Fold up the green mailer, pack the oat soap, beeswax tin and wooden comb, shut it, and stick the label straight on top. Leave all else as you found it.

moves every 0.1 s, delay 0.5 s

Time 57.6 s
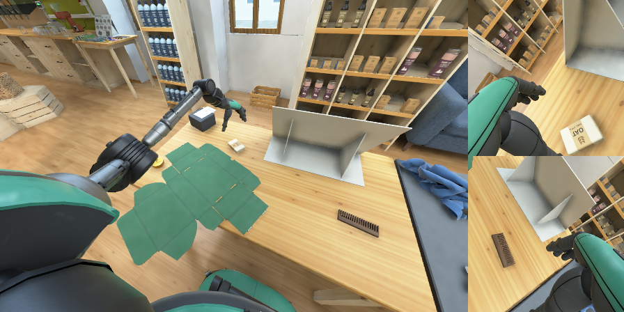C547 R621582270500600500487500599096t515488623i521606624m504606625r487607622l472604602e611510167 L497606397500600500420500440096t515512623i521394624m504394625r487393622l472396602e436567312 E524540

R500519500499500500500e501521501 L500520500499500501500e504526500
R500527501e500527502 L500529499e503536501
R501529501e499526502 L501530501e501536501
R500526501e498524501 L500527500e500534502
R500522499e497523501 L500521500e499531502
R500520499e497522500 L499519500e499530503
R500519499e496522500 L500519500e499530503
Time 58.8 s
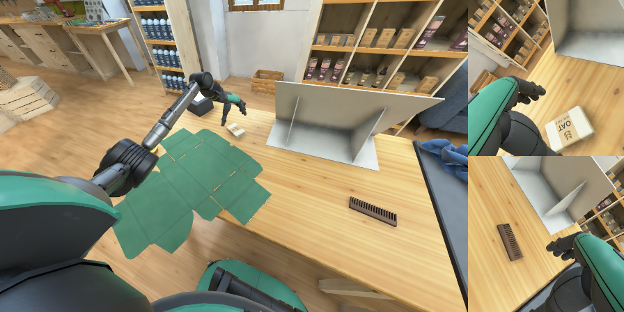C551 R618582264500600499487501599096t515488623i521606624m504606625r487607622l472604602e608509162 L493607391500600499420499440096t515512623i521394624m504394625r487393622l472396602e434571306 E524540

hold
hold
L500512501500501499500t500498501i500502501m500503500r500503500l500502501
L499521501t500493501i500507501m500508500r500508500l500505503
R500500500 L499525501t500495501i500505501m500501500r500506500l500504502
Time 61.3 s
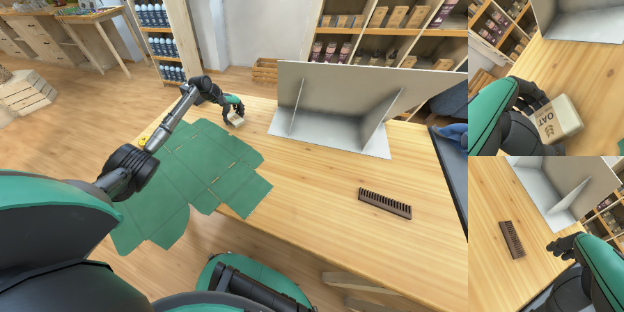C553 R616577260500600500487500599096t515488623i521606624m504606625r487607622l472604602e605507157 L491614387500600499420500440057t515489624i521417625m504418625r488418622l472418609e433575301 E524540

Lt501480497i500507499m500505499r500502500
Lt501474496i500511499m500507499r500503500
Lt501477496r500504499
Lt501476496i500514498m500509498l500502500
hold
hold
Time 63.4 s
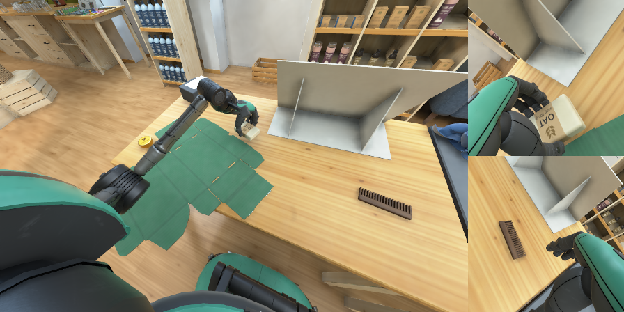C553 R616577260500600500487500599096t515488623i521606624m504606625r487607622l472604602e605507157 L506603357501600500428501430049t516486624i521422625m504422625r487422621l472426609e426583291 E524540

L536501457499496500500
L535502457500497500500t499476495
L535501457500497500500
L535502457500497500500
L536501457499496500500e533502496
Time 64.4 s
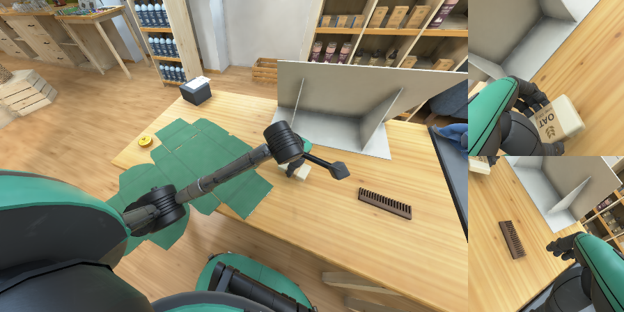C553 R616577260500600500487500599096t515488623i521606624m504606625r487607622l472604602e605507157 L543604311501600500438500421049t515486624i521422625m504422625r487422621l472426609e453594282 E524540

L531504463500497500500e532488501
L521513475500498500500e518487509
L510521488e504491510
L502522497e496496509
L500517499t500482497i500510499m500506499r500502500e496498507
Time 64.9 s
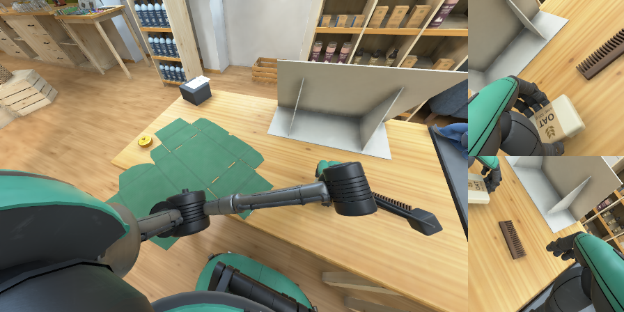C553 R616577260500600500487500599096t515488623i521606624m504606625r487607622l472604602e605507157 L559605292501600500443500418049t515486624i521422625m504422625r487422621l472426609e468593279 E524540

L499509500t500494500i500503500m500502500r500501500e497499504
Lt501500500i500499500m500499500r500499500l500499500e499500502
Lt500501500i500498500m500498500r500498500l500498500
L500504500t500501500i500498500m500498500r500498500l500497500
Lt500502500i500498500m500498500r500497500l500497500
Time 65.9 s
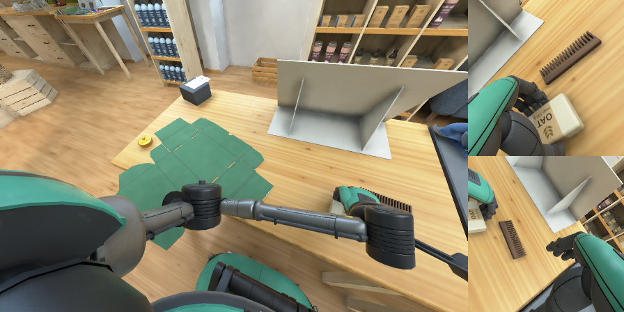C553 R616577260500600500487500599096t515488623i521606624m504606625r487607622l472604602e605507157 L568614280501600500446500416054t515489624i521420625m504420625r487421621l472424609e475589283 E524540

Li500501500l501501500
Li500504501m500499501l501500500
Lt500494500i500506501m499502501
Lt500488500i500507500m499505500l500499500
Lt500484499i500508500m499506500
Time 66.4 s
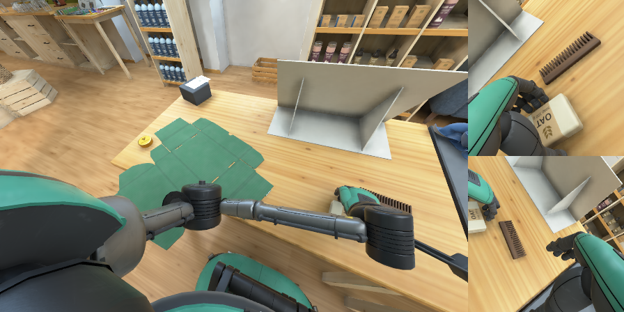C553 R616577260500600500487500599096t515488623i521606624m504606625r487607622l472604602e605507157 L569614280501600500446500416074t515497624i521407625m504409625r487411621l472409608e475589283 E524540

L499495500t500504500i500499500m500504500
L500483500t500509500e506494505
L499473501500499500500t500512500e507487512
L495471504t500505500m500499500e504486515
L483478510500499500500i500499500r500499500e491492515
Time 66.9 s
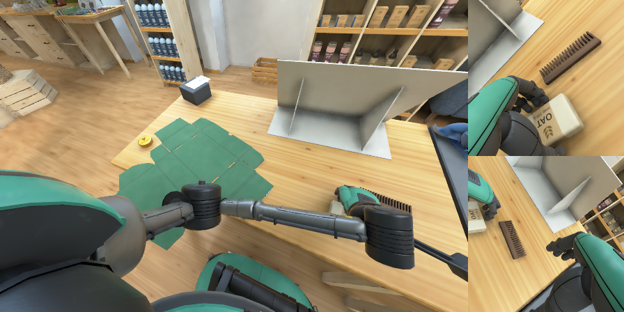C553 R616577260500600500487500599096t515488623i521606624m504606625r487607622l472604602e605507157 L569614281501600500446500416063t515489624i521413625m504409625r487411621l473409608e475589283 E524540

L467487519500498500500e474500515
L456493526500497500500m500499500l500499500e461503515
L452495529500496500500e455503513
L452496529500496501500t500501500i500499500m500499500r500499500e453500511
L452496528500497501500e452498509
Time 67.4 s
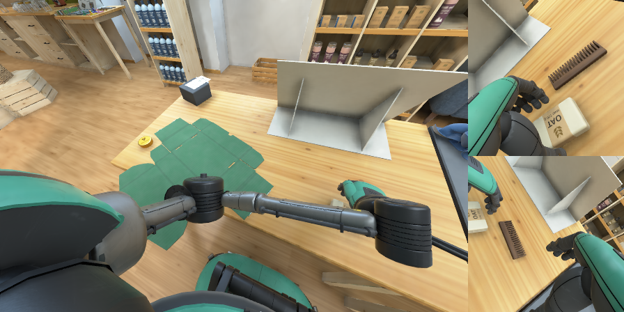C553 R616577260500600500487500599096t515488623i521606624m504606625r487607622l472604602e605507157 L568606281501600500446500416069t515496624i521411626m504412625r487411621l473409608e476585287 E524540

L452496528500497501500i500499500m500499500r500499500e451496507
L452496528500496501500e450494505
L453495529500496500500t500501500i500499500m500499500r500499500l499498499e449490502
L453495529500497500500e448487500
L452495528500497500500t500501500i500499500m500499500r500499500e448484497
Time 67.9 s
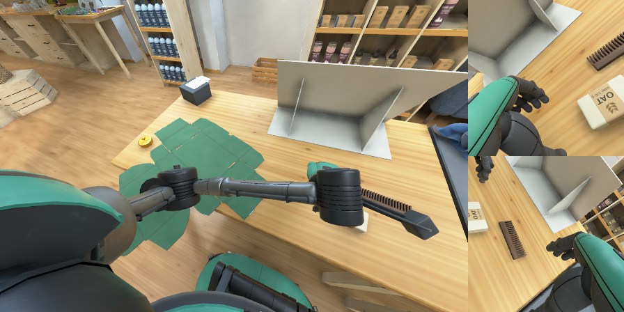C553 R616577260500600500487500599096t515488623i521606624m504606625r487607622l472604602e605507157 L548602293501600500451501413070t515496624i521411626m504411625r487410621l473409608e458585293 E524540

L452496528500496501500e448480494
L452496528500496501500t500501500i500499500m500499501r500499500l500496499e448475491
L452496527500497500500e448470489
L451496526500497500500t500501500i500499500m500499500r500499500e448465486
L451497525500496500500e451458484
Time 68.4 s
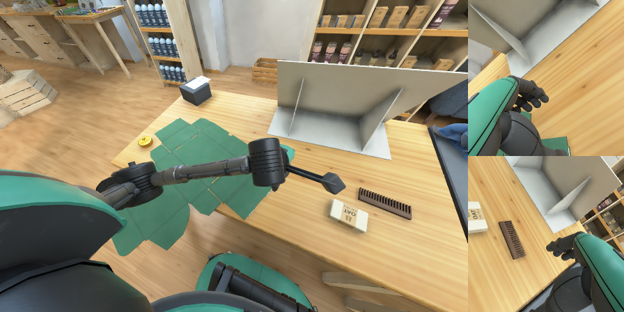C553 R616577260500600500487500599096t515488623i521606624m504606625r487607622l472604602e605507157 L523600307501600500456500410073t515497624i521409626m504410625r487409621l473410609e432582295 E524540

L451497524500496500500
L450499523500496500500l500499500
L449499522501495500500
L449500521501495500500
L449500519500496501500
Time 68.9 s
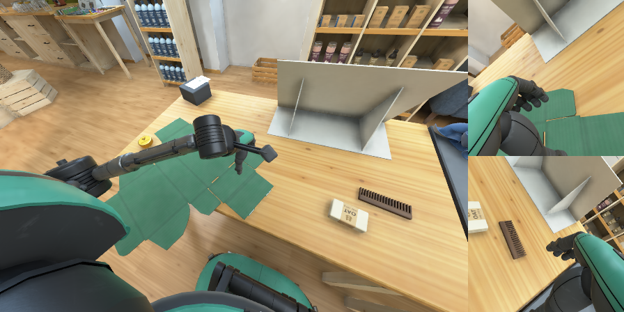C553 R616577260500600500487500599096t515488623i521606624m504606625r487607622l472604602e605507157 L499598321501600500461500408075t515498624i521408626m504408626r487408621l473407608e405568290 E524540

L449500520500496501500e496421480
L448500520500495500500
L447500520500495499500
L447500519500495500500
L447501520500496500500
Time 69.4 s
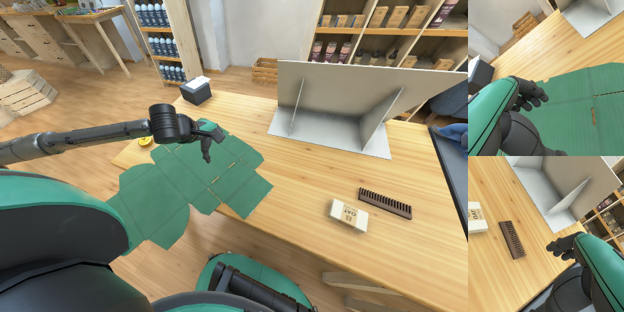C553 R616577260500600500487500599096t515488623i521606624m504606625r487607622l472604602e605507157 L471598333501600500469500405075t515498624i521408626m504408625r487408621l473407608e385525278 E524540

L448501520500496500500
L448501520500495500500
L448501519501495501500
L448501519501495501500
L450503519500496500500e521478517
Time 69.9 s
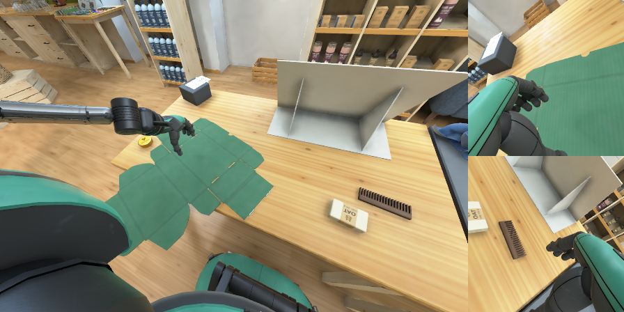C553 R616577260500600500487500599096t515488623i521606624m504606625r487607622l472604602e605507157 L447598341501600500476500403075t515498624i521408626m504408625r487408621l473407608e386505270 E524540

L451504519500497500500
L453507519e542478542
L454510520e535494542
L460511516e521507532
L475507509
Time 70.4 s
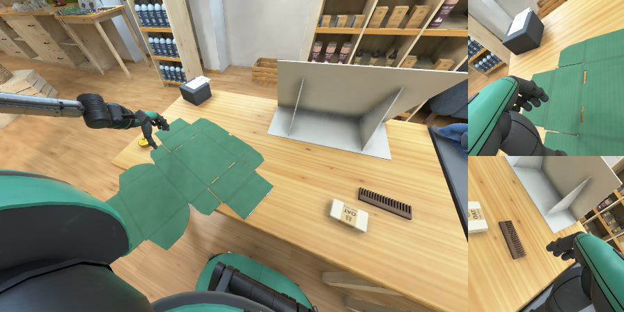C553 R616577260500600500487500599096t515488623i521606624m504606625r487607622l472604602e605507157 L418599352501600500485500401075t515498624i521408626m504408625r487408621l473407608e392493270 E524540

hold
hold
hold
L500514499
L499527498
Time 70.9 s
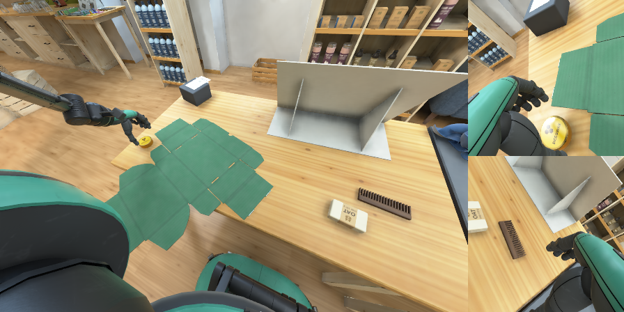C553 R616577260500600500487500599096t515488623i521606624m504606625r487607622l472604602e605507157 L396604360501600500486500401075t515498624i521408626m504408625r487408621l473407608e407490288 E524540

L498530498
L499520500
L500510500
hold
hold
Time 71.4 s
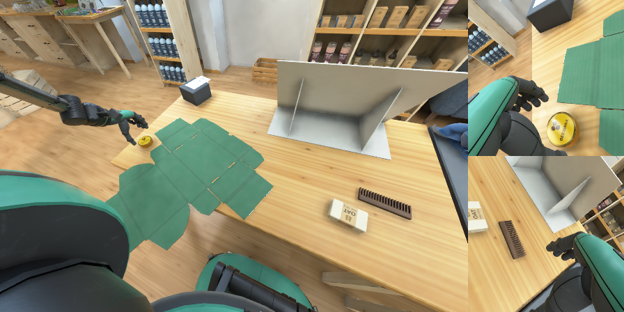C553 R616577260500600500487500599096t515488623i521606624m504606625r487607622l472604602e605507157 L395605361500600500486500401075t515498624i521408626m504408625r487408621l473407608e405491288 E524540

hold
hold
Lt500495500i500504500m500505500r500506500l500505501
hold
Lm500505500l499506501
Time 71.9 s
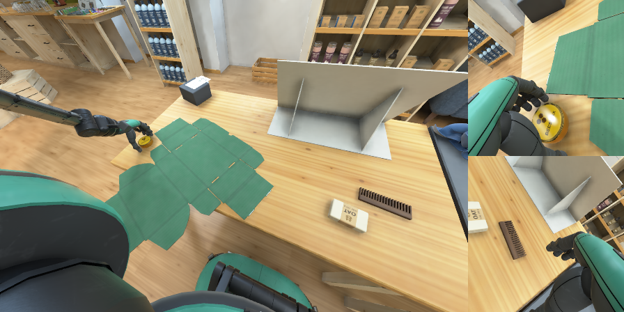C553 R616577260500600500487500599096t515488623i521606624m504606625r487607622l472604602e605507157 L395615360501600500486500401075t515498624i521408626m504408625r487408621l473407608e398499286 E524540

Lt500496500i500504500m500505500r500505500l499501500
Lt500496500i500504500m500505500r500505500l499499499
Lt500496500m500505500r500505500l499497498
Lt500496500i500504500m500505500r500505500l499497498
Lt500496500i500504500m500505500r500505500l499497498
Lt500496500i500504500m500505500r500505500l499493498
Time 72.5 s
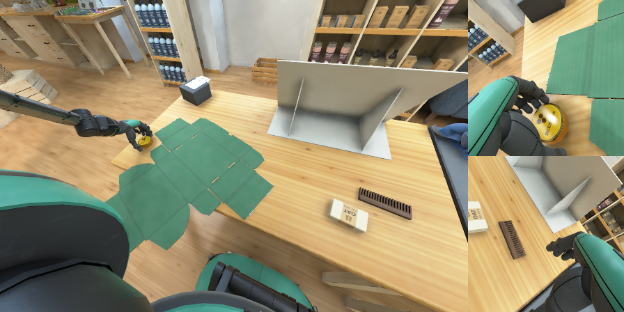C553 R616577260500600500487500599096t515488623i521606624m504606625r487607622l472604602e605507157 L395614360500600500486500401067t515494624i521412626m504412625r487413621l474415610e398499286 E524540

Lt500496500i500505500m500505500r500505500l499492498
Lt500501500i500505500m500499500r500505500
Lt500499500i500500499m500501500r500502500
Lt500490499i500503499m500502499
Lt501480498i500507499m500505499
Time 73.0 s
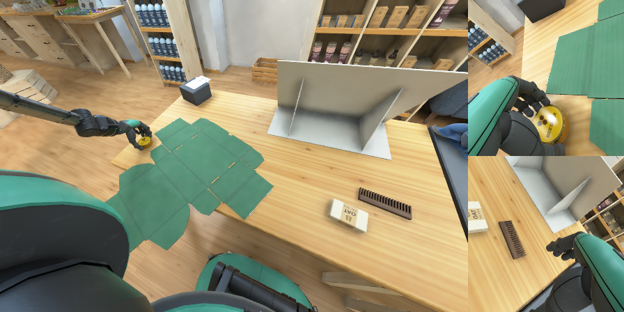C553 R616577260500600500487500599096t515488623i521606624m504606625r487607622l472604602e605507157 L395614360500600500486500401054t515489624i521418626m504420625r487421621l473418611e398499286 E524540

Lt501475496i500511499m500507499l500501500
Li500512499m500508498
Lt501477496i499514498m500510498r500502500
Ll500502500
hold
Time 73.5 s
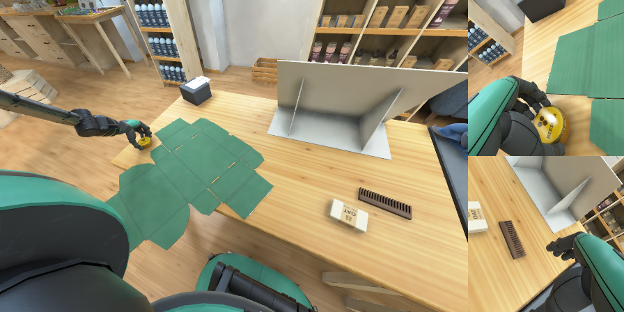C553 R616577260500600500487500599096t515488623i521606624m504606625r487607622l472604602e605507157 L395614360500600500486500401052t515488624i521420625m504421625r487425621l472410609e398499286 E524540

Lm501510498
Ll500502500
L500498500
L501488500
L504478499
L518476494500502500500l500502500
L534481487500505500500
L546486482500507500500
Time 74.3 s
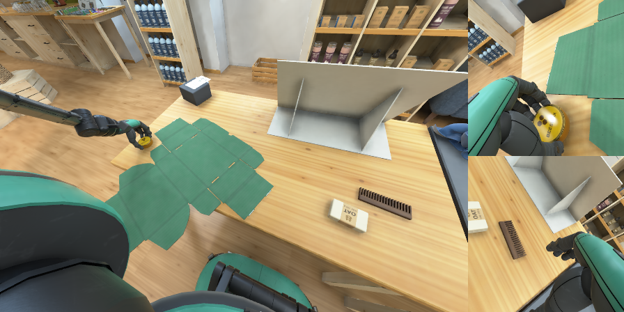C553 R616577260500600500487500599096t515488623i521606624m504606625r487607622l472604602e605507157 L395614360501600500486500401050t515485624i521420625m504421625r487427621l472413609e398499286 E524540

L549488481500508500500
L550490480499508500500l500501500
L551491480499509500500
L551493478500510500500
L551496476500512500500
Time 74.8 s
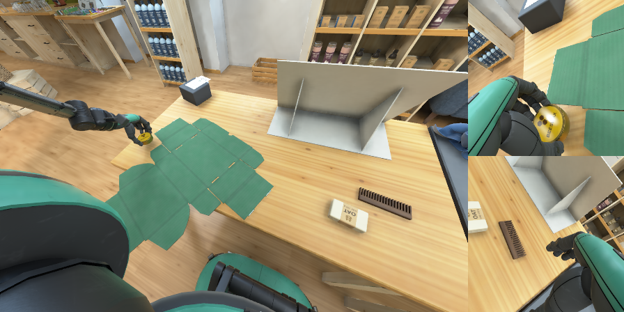C553 R616577260500600500487500599096t515488623i521606624m504606625r487607622l472604602e605507157 L404606357500600500482500402050t515485625i521420625m504421625r487427621l472416609e398492279 E524540

L550498474500513499500l500501500
L549500474499514500500
L549500474499514500500
L549501473499514500500
L549500473500514499500l500502500
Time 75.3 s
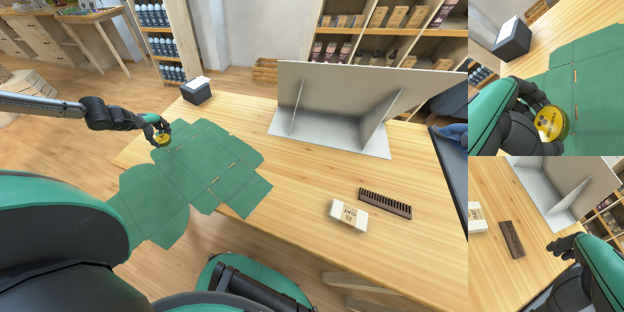C553 R616577260500600500487500599096t515488623i521606624m504606625r487607622l472604602e605507157 L430601347500600500467500406050t515486625i521420625m504421625r487427621l472417609e389497269 E524540

L549500473500514499500
L549500473500514500500
L549501473500514500500
L548501474500514500500l500502500
L547500474500514499500
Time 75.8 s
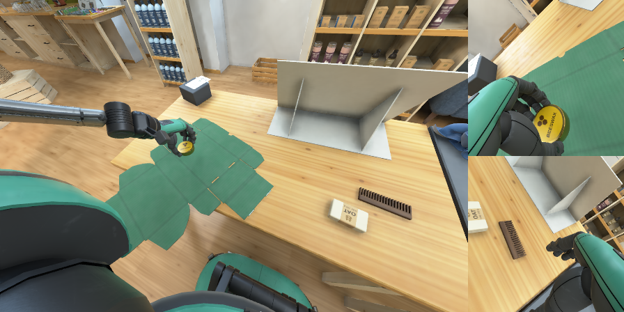C553 R616577260500600500487500599096t515488623i521606624m504606625r487607622l472604602e605507157 L452601336500600500448500415050t515486625i521420625m504421625r487427621l472418609e388502271 E524540

L546500475499513499500e507600506
L545500475500513499500e521600504
L548500473500514500500l500502500e534584510
L548501471500514500500e541566513
L548501470500513500500
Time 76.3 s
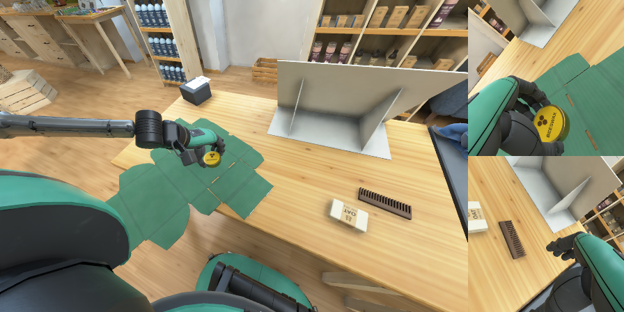C553 R616577260500600500487500599096t515488623i521606624m504606625r487607622l472604602e605507157 L477601323500600500428500430050t515486625i521420625m504421625r487427621l472420609e385521278 E524540

L546503468500511500500
L544503466500509499500l500502500
L542504464500508499500
L541504463500507500500
L541505462500508500500
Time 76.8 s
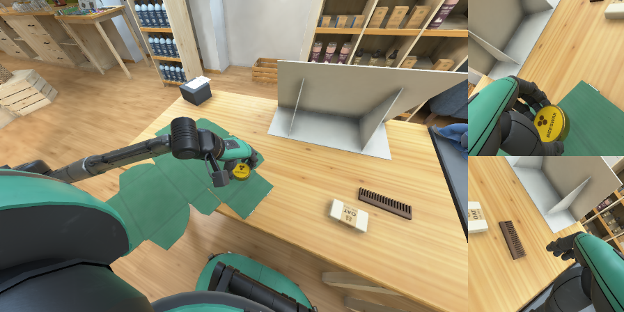C553 R616577260500600500487500599096t515488623i521606624m504606625r487607622l472604602e605507157 L501601310500600500414500449050t515486625i521420625m504421625r487427621l472423609e397564283 E524540

L540506464500508500500
L537508467500508499500
L526515477
L513523488
L504524496499500500500
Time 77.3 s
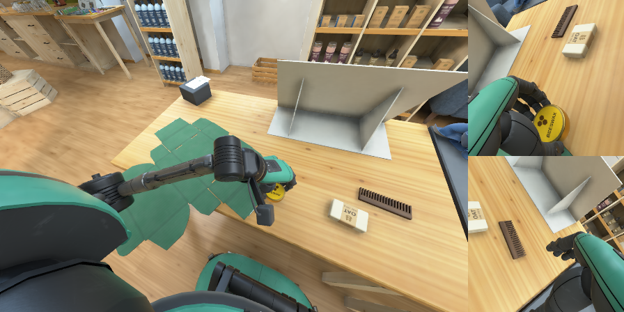C553 R616577260500600500487500599096t515488623i521606624m504606625r487607622l472604602e605507157 L525603291500600500406500465050t515486625i521420625m504421625r487427621l472425609e425585287 E524540

L500519500t501480496i500511499m501508498l500501500
L499511500t500492499i500505500m500503499
L499505500t500501500i500499500m500499500l500499500
Lt500501500r500499500l500498500
Lt500501500i500498500m500498500r500497500l500497500
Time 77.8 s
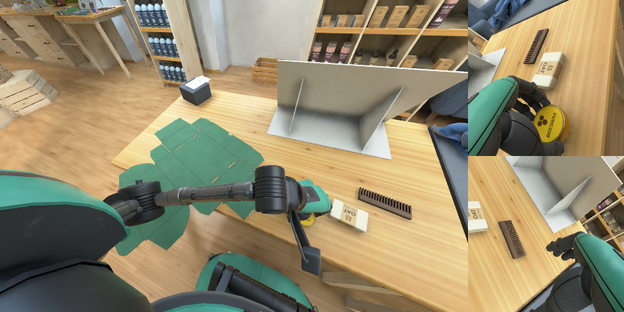C553 R616577260500600500487500599096t515488623i521606624m504606625r487607622l472604602e605507157 L538609279500600500404500473050t515486625i521420625m504421625r487427621l472425609e435590285 E524540

Lt500502500i500498500m500498500r500496500l500497500
Lt500505500i500495500m500495500r500494500l500494500
Lt500511500i500491500m500490500r500485500l501488500
Lt500511500i500494500m500489500r500487500
Lt500509499m500490500
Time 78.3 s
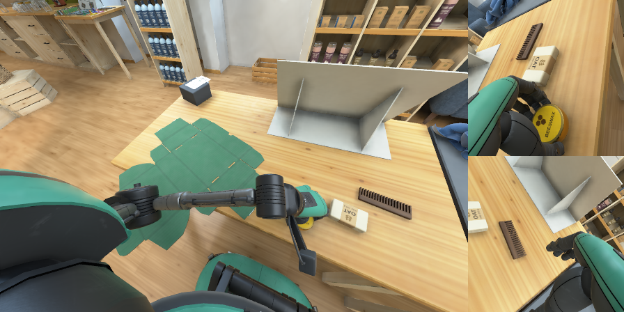C553 R616577260500600500487500599096t515488623i521606624m504606625r487607622l472604602e605507157 L538614279500600499404500473053t515488624i521419625m504420625r487427621l472425609e434591284 E524540

Lt500502500m500493500
Lt500498500l500498500
hold
Lt500497500m500499501l500498499
Lt500499500m500498501
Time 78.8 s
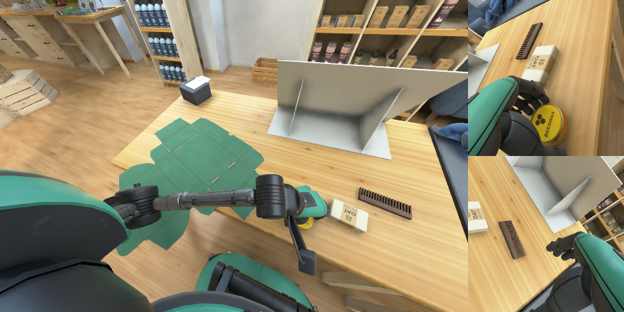C553 R616577260500600500487500599096t515488623i521606624m504606625r487607622l472604602e605507157 L538614279500600499404500473069t515496624i521411625m504412625r487413622l473412609e434591284 E524540

Lt500494500i500503500m500502500
L500496500t500499500i499500500m500504500l499497499
L500486500i500499500m500505500
L500475501t500502500
L498471503i500499500m500501500
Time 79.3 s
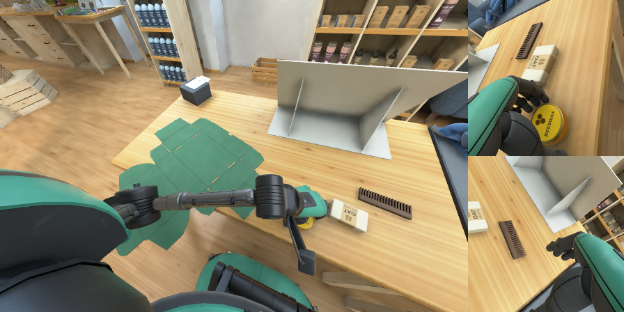C553 R616577260500600500487500599096t515488623i521606624m504606625r487607622l472604602e605507157 L538614279500600499404500473073t515497624i521411625m504406625r487411621l473411609e434591284 E524540

L492474511500498500500
L482479523500495500500
L473483534500493500500
L469484539500492500500e469482509
L469484539500492500500
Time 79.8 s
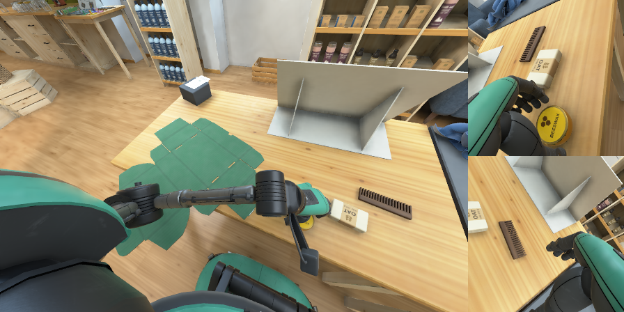C553 R616577260500600500487500599096t515488623i521606624m504606625r487607622l472604602e605507157 L538609279500600499404500473069t515495624i521411625m504411625r487411621l473411609e435591285 E524540

L470484540500492500500
L469485539500492501500
L469485540500492501500
L469485539500492500500
L469484540500492500500
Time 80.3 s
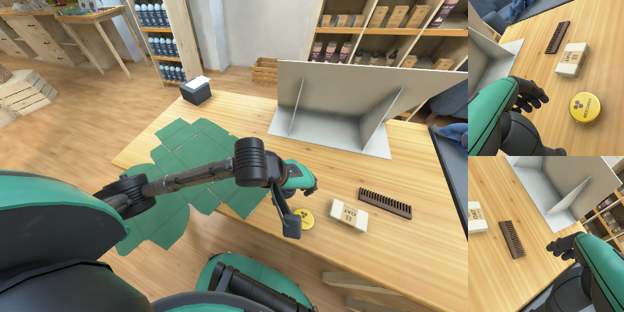C553 R616577260500600500487500599096t515488623i521606624m504606625r487607622l472604602e605507157 L527598293501600499407501464069t515495624i521410625m504411625r487411621l473411609e425583290 E524540

L474486534500493500500
L485492519
L495498506
hold
hold
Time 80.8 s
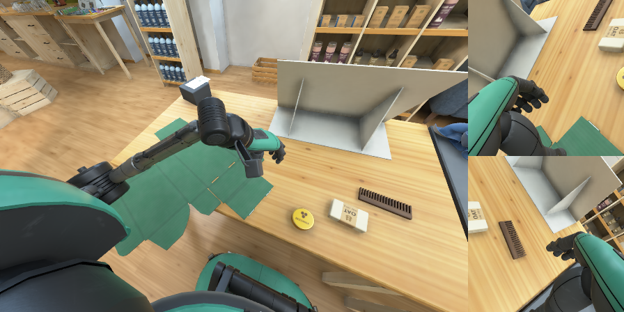C553 R616577260500600500487500599096t515488623i521606624m504606625r487607622l472604602e605507157 L513592311501600499412500452069t515495624i521410625m504411625r487411621l473411609e414576290 E524540

hold
B494503504
B481509511
B468515518
B463518521
B467516519
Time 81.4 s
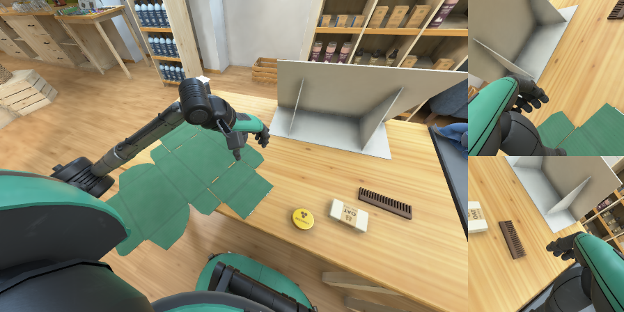C553 R616577260500600500487500599096t515488623i521606624m504606625r487607622l472604602e605507157 L506588320501600499415500447069t515495624i521410625m504411625r487411621l473411609e408571290 E524540

B480510512
L504502502500499501500
B499500502
B498500501
B497501502
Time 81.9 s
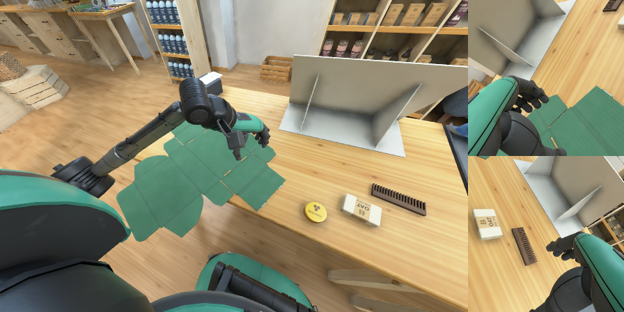C553 R616576260500600500487500599096t515488623i521606624m504606625r487607622l472604602e605507157 L506588320501600499415500447069t515495624i521410625m504411625r487411621l473411609e408571289 E524540

B496502502
B495503503
B495503502
B495503503
B494503504
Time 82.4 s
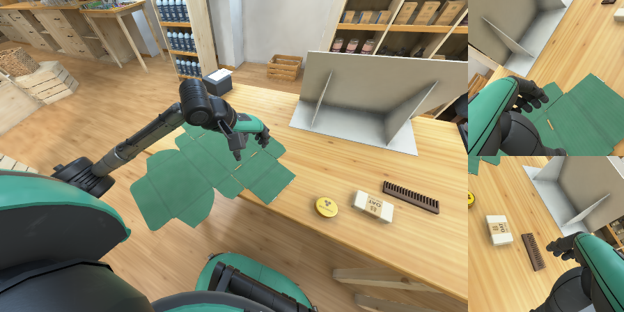C553 R616577260500600500487500599096t515488623i521606624m504606625r487607622l472604602e604507156 L506588320500600499416499446069t515495624i521410625m504411625r487411621l473411609e408571289 E524540

B493504505
B492504505
B491504505
B491504505
B490505505
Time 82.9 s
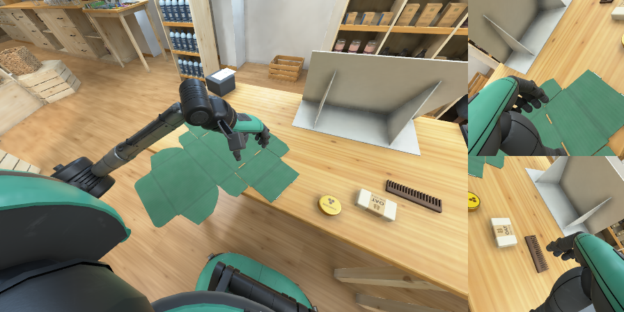C553 R616577260500600500487500599096t515488623i521606624m504606625r487607622l472604602e605507157 L506588320500600500416500446069t515495624i521410625m504411625r487411621l473411609e409571290 E524540

B490505506
B490505506
B490505506
B489505506
B489505507
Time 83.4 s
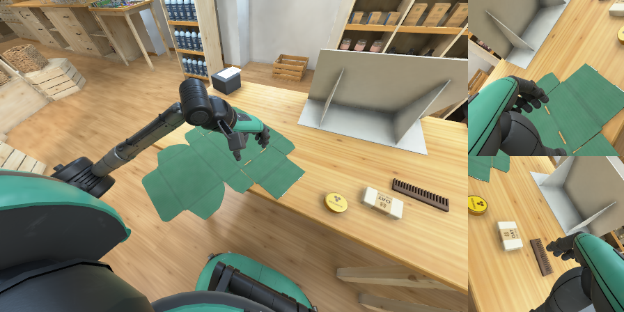C553 R616577260500600500487500599096t515488623i521606624m504606625r487607622l472604602e605507157 L506588320500600500416500446069t515495624i521410625m504411625r487411621l473411609e409571290 E524540

B490505506
B490505506
B490505506
B490505506
B490505505
